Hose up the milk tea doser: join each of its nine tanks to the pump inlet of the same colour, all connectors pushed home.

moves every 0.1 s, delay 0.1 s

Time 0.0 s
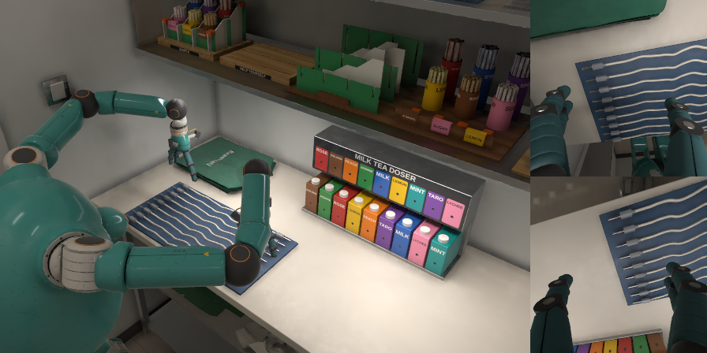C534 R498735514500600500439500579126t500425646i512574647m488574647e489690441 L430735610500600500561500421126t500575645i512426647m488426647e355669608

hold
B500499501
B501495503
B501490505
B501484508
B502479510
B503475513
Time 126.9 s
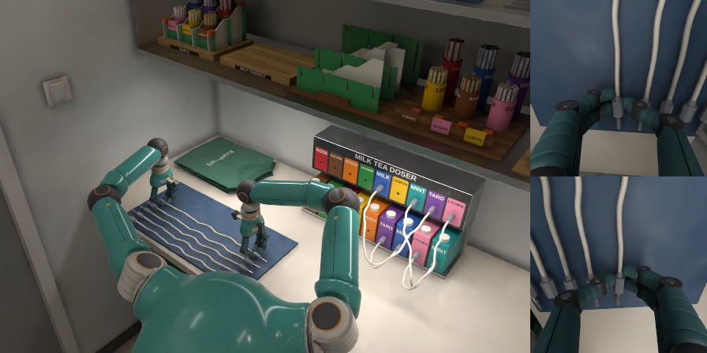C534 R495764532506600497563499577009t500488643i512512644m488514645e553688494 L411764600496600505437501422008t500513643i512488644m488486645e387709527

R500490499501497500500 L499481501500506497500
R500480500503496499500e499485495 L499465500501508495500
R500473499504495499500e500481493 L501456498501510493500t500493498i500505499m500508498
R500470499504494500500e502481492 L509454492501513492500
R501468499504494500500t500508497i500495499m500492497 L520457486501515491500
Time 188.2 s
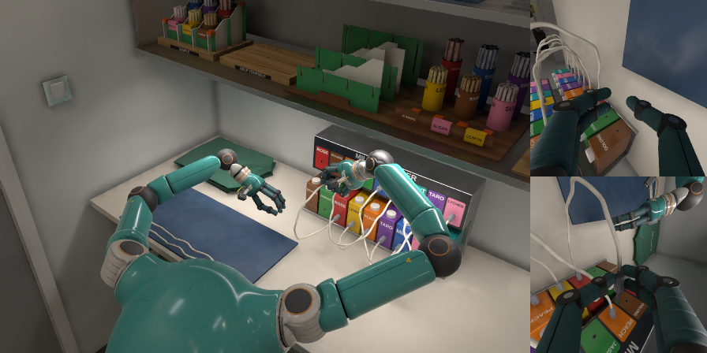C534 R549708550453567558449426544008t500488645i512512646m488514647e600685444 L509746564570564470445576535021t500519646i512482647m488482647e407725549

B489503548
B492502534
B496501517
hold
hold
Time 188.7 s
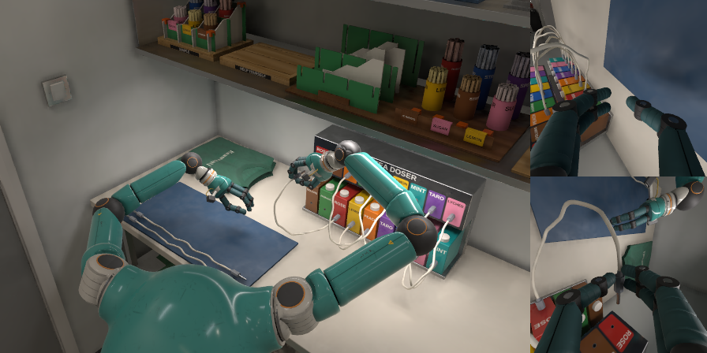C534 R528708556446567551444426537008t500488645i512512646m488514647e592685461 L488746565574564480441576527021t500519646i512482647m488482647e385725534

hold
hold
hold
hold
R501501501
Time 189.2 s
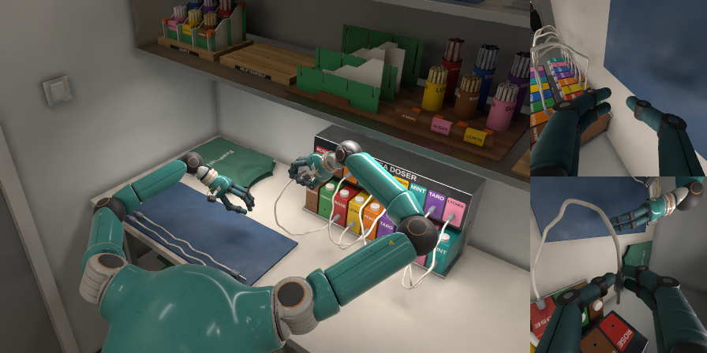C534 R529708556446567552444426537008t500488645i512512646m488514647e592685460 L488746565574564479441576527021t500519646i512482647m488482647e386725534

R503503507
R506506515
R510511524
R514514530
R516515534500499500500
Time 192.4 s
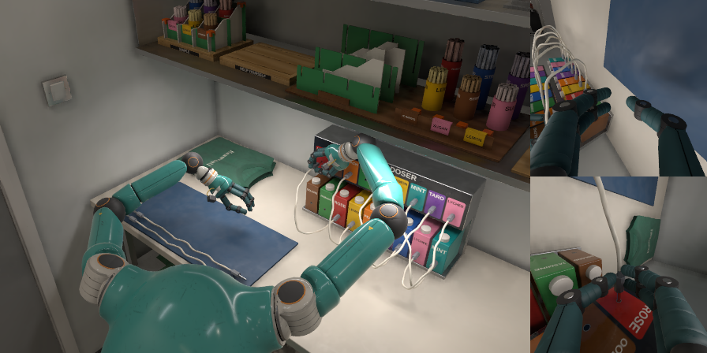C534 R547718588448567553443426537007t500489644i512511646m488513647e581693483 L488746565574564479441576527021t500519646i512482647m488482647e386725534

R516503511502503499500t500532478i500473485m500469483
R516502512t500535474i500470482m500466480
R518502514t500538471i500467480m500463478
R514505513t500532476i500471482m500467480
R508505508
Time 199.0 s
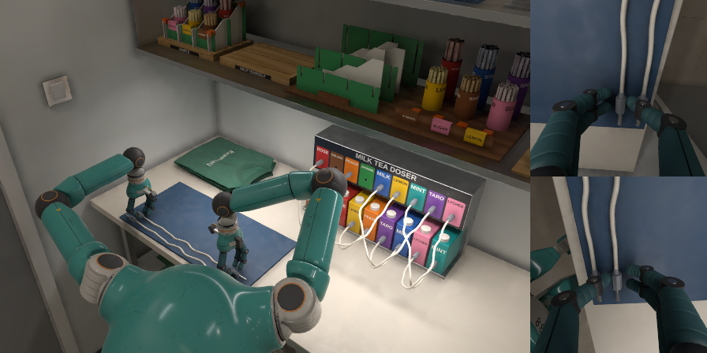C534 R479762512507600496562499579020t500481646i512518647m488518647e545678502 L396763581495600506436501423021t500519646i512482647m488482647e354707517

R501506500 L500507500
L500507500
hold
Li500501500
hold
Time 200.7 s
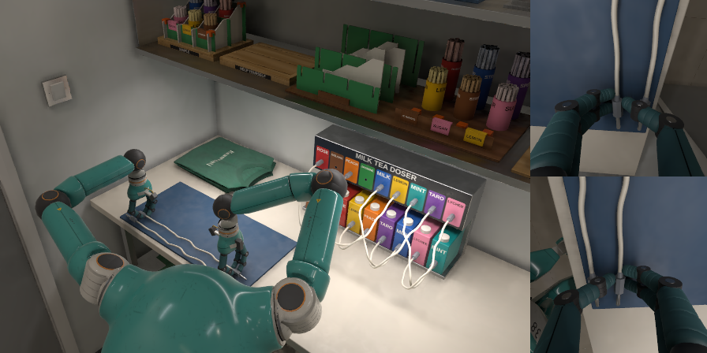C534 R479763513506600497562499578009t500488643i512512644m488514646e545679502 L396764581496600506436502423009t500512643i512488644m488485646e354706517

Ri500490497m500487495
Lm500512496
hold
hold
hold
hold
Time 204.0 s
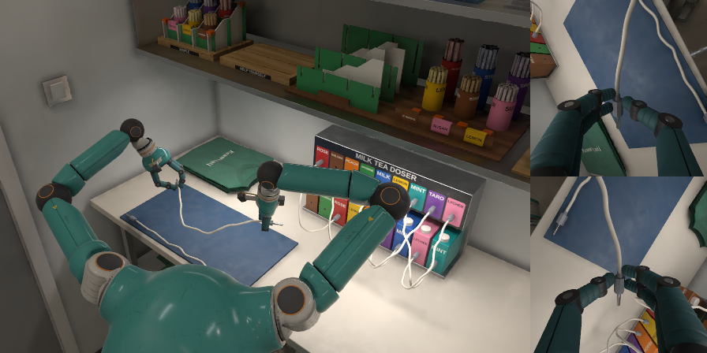C534 R504723522492592537501463593009t500487644i512512645m488514646e578670472 L433725569549587502415548479008t500513644i512488646m488486646e355701517

R515489495507485501500t500513495i500491497m500488496 L527491473503512488500
R513491496506487501500t500514493i500490496m500487495 L524492477502511490500
R510493497505490500500t500512495i500491497m500488496 L519494481502509492500
R507494498504493500500t500510496i500493498m500490497 L514496486501507494500
R505496498502495500500 L509497491500505496500
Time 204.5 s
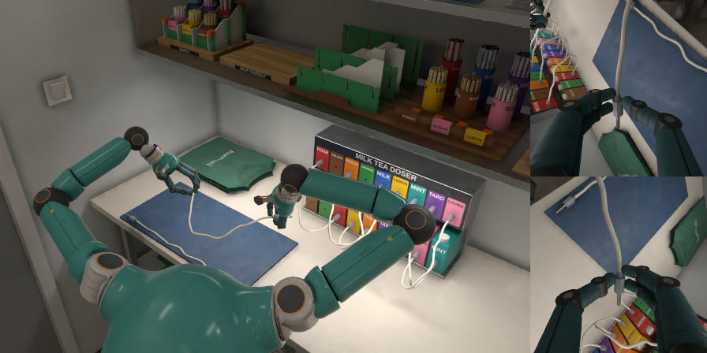C534 R511717520480587546479451584008t500488644i512512645m488514646e589676458 L447720555565576494424565500008t500513644i512488646m488486646e354703516

Ri500493497 L504499496
Rm500489496 L501500499500501499500
L500500500
hold
B500500499
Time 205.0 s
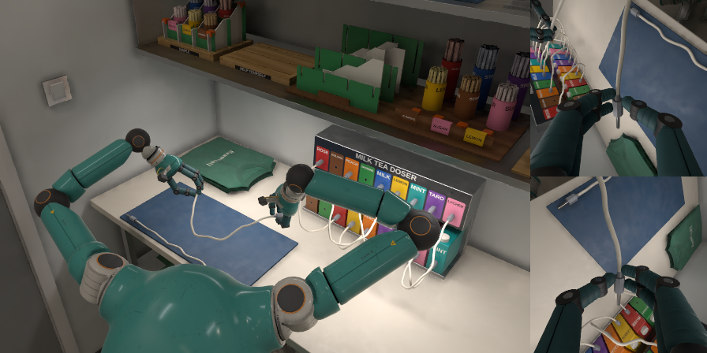C534 R513716519478586547475449582009t500487644i512512646m488514647e590677456 L449719553567573491427568504008t500513644i512488646m488486646e354704517

B502499491
R500500500501500501500 B505498476
B509496459
R502500501500500500500 B512495446
R501500501 B514494437
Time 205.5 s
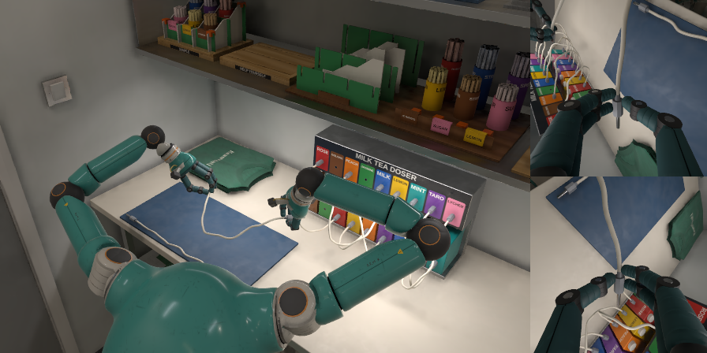C534 R523716516482585549483448584009t500487644i512512646m488514647e594677448 L463719555566573485427568511008t500513644i512488646m488486646e362704526

B514494434
B514494436
B512495441
B510496451
B507497465
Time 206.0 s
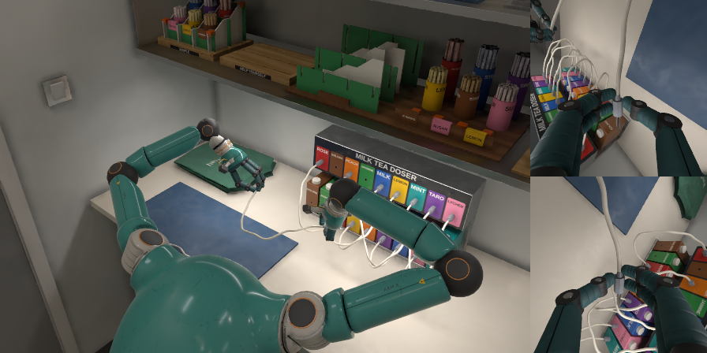C534 R549716505494585552503448586009t500487645i512512646m488514647e601677422 L500719557561574470432568527008t500513644i512488646m488486646e394704552

B504498483
hold
hold
hold
hold
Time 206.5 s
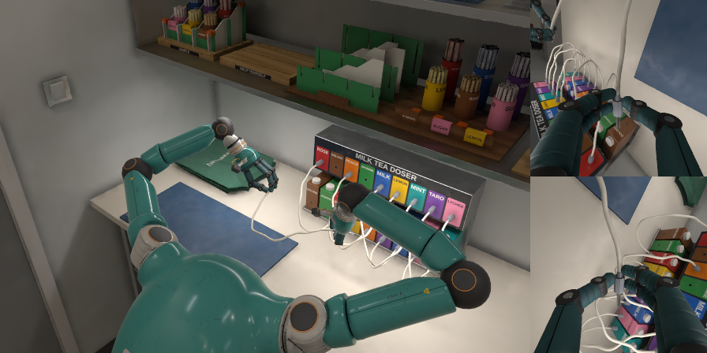C534 R553716502497585552507448585009t500487645i512512646m488514647e602677415 L506719556559573467433568531008t500513644i512488646m488486646e404704558

hold
R503498498502497500500 L500510500
R505495496503493499500 L499522500
R507492493505490498500 L500533500
R510490493506488498500 L501542502
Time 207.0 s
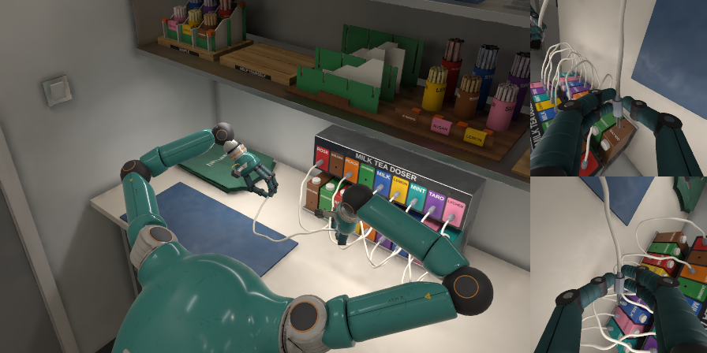C534 R554714501494584554501445584009t500487645i512512646m488514647e602679412 L506726556560573467433568531008t500513644i512488646m488486646e403706558

R515490495507486498500 L506546507500502498500
R519490501508484499500 L514546515501505497500e511522505
R526492513508484499500 L523541523501508495500e524527508
R533494525508486498500 L531531529501511493500t500489495i500508497m500510496e538528510
R536496534508488498500 L537525530501512492500t500490496m500510497e549526509
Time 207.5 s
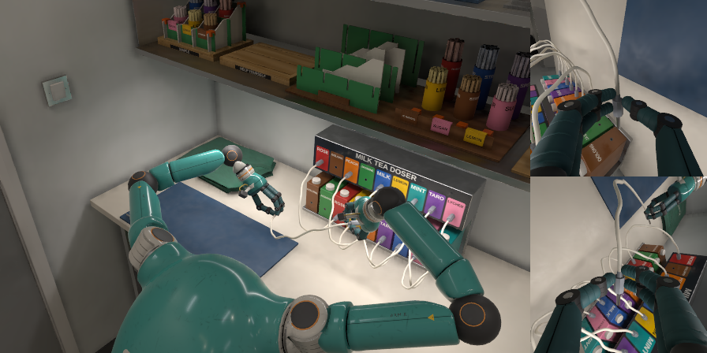C534 R565709504480575563477434572009t500487644i512512646m488514647e603685400 L514749564561570462441572537008t500513644i512488646m488486646e407718560

R535499537507491499500 L541519525501511493500t500489495m500510496e555521506
R532500535506493499500 L541513511501508495500t500487494i500509496m500512495e550512503
R527500530505494499500t500513495i500491497m500488496 L538507497501505497500t500485494i500511496m500513495
R521499524504496499500t500511495i500493497m500490496 L531501490t500485493i500511495m500514495
R517500520503497499500 L524500488t500490496i500507498m500510497
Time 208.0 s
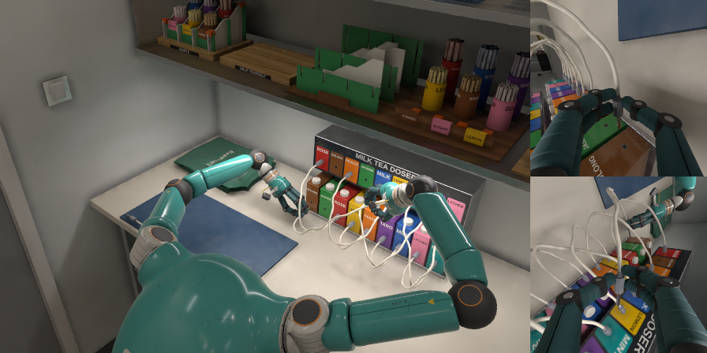C534 R582708522471569567466428560008t500488645i512512646m488514647e605686410 L535756570560564452455577546008t500512644i512488646m488486646e433728563

R512500515502497500500i500492497m500489496 L517499491i500508497
R508500510502498500500 L512500494m500510496
R505500506 L507500495t500489496
R503500503 L504499497
hold
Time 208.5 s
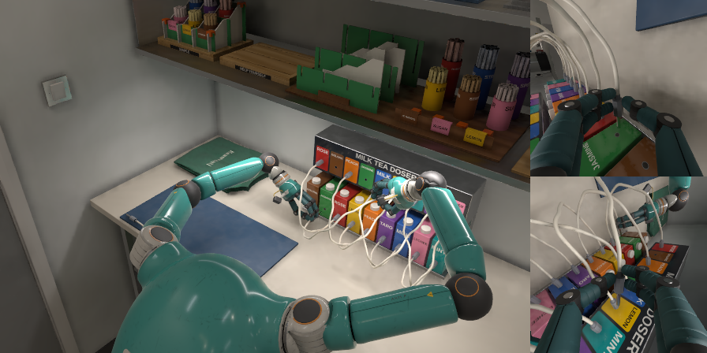C534 R587708528469567568464426556008t500488644i512512646m488514647e606687416 L543757566560564453455576546008t500513645i512488646m488486647e440728562

L500500500
hold
hold
L502500503t500486493i500511496m500513495
L504501506t500478489i500517493m500519492
L506501506t500477487i500518492m500520491
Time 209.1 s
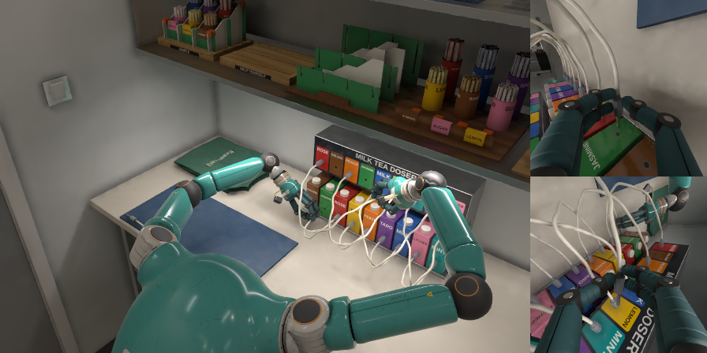C534 R587708529469567568464426556008t500488644i512512646m488514647e606687416 L543757567561564453455576546008t500512645i512489646m488486647e441728562

L506500506t500477487m500520491
L504500505t500477487
L503500505
L503500504
L503500503
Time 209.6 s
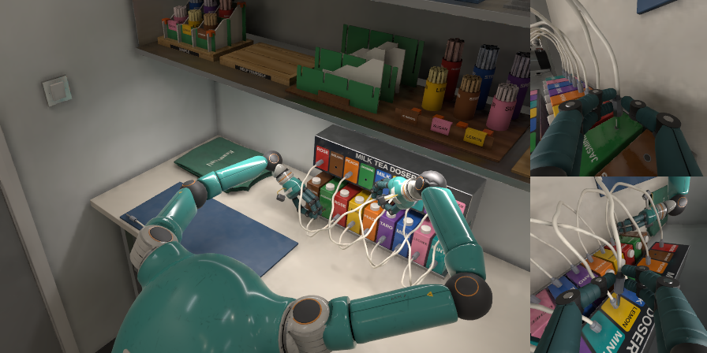C534 R587708529469567568464426556008t500488644i512512646m488514647e606687416 L546757570560564453455576546007t500512644i512489646m488486647e445728561

Lt500474485i500520490m500523489
Lt500471482i500523488m500526487
Lt500469479i500525486m500528485
hold
Lt500469480
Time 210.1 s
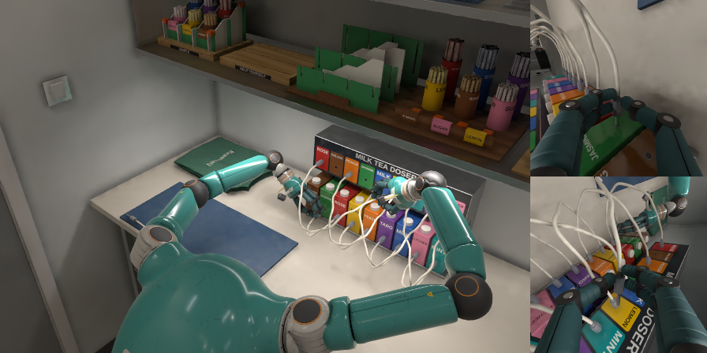C534 R587708529469567568464426556008t500488644i512512646m488514647e606687416 L546757570560564453455576546006t500511644i512489646m488486647e446728561

hold
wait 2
L499501501
hold
hold
L500500500
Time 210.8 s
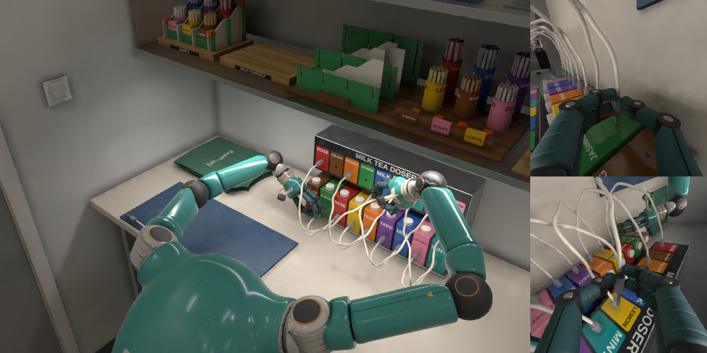C534 R588708529469567568464426556008t500488644i512512646m488514647e606687416 L546757571560564453455576546006t500510643i512489646m488486647e446728561

L502500503t500464474i500531482m500534481
L506500507t500463472i500532481m500536479
L509500511
L509501513501498499500
L509501513i500532480
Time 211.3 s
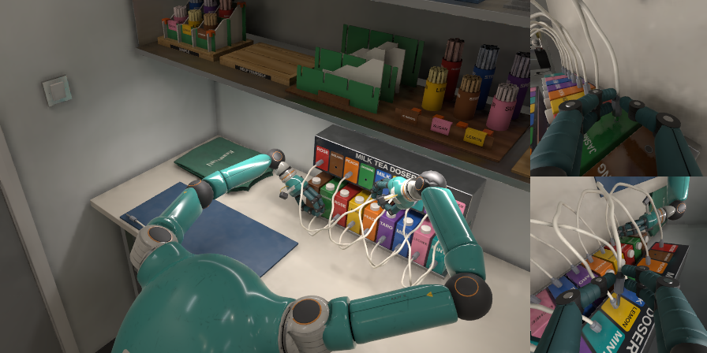C534 R587708528469567568464426556008t500488644i512512646m488514647e606687416 L548757573560564452455576546005t500510643i512489646m488486647e450727560

L511500515
L512500515
L507501510
L504501506
L501501502500499500500
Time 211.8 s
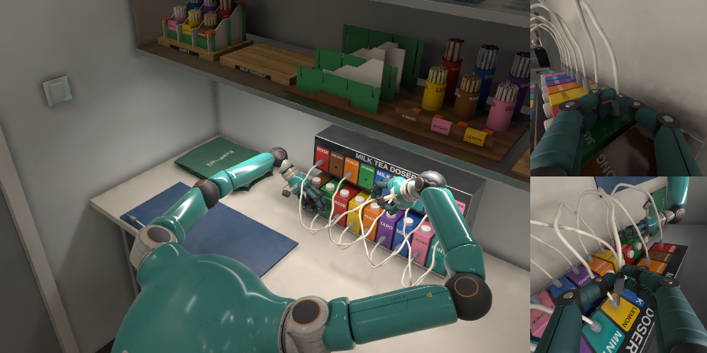C534 R587708528469567568464426556008t500488644i512512646m488514647e606687416 L550757575560564453455576547005t500509643i512489646m488485647e456726559

L500501500
L500501500
L500501500
hold
hold
Lt500467477i500530483m500533481
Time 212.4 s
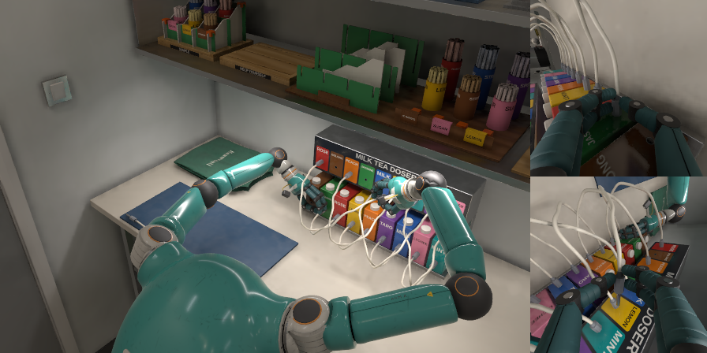C534 R587708529469567568464426556008t500488644i512512646m488514647e606687416 L550757575561564453455576546005t500509643i512488646m488485647e454726559

Lt500482490i500516492m500520491
Lt500502501i500500499m500503498
Lt500510503i500494501m500497500
Lt500511503i500494501m500497499
L498500499t500510502i500494500
L491495498t500503500i500497500e486497504
L481491497i500499500e475496507
L468490498t500498500i500501500
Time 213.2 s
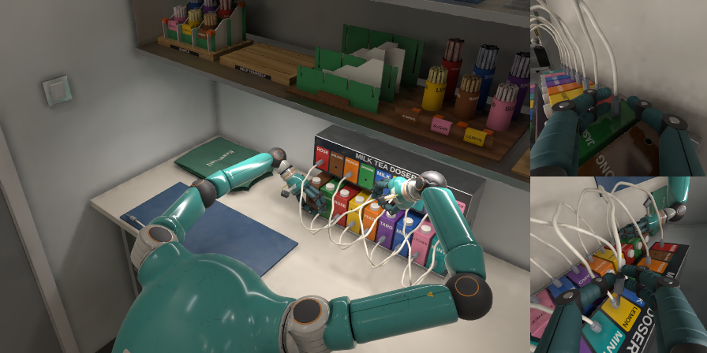C534 R588709529469567568464426556008t500488644i512512646m488514647e606687416 L549756575561564453455576546022t500521646i512481646m488481646e451726560

L458491500m500501500
L453490497
L451487492
L455482483500501500500e448490498
L461478474
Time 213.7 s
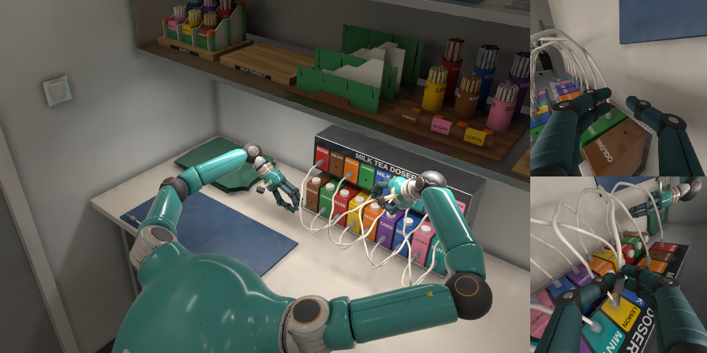C534 R587708529469567568464426556008t500488644i512512646m488514647e606687416 L526750573561564454455576546020t500519646i512482646m488482646e427725563

L477479470
L495482472
L521495488
L540508504
L543513509
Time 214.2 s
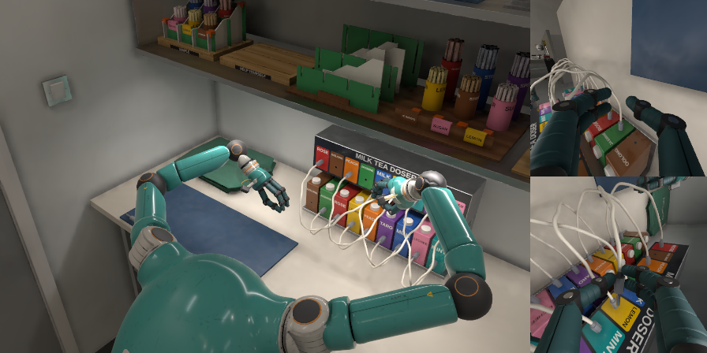C534 R587708528469567568464426556008t500488644i512512646m488514647e606687416 L519741561561564453455576546019t500519646i512482646m488482646e415721562

L534510508
L524507506
L517505505e517499500
L509503503
hold
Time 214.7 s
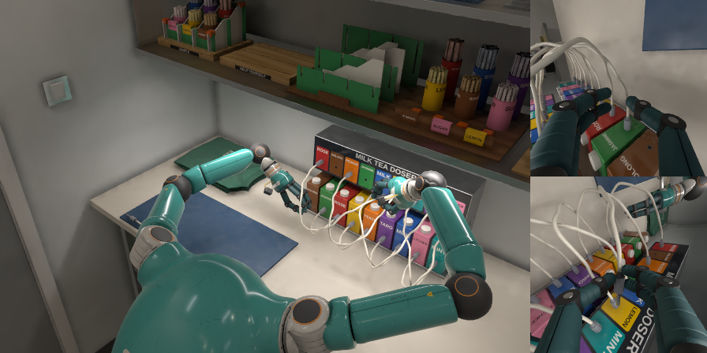C534 R587708529469567568464426556008t500488644i512512646m488514647e606687416 L536746565560564453455576546019t500519646i512482646m488482646e433724563

hold
L499500500
B500500501
B498499509
B494498524
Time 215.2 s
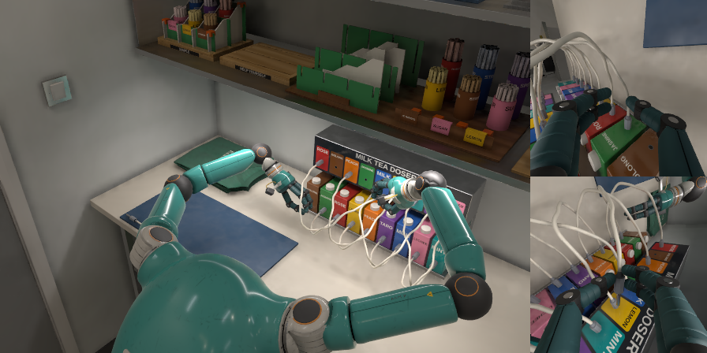C534 R587708529469567568464426556008t500488644i512512646m488514647e606687416 L536747565560564453455576546019t500519646i512482646m488482646e433724563

B490497540
B486496553
B484494562
B484494567
B484494565
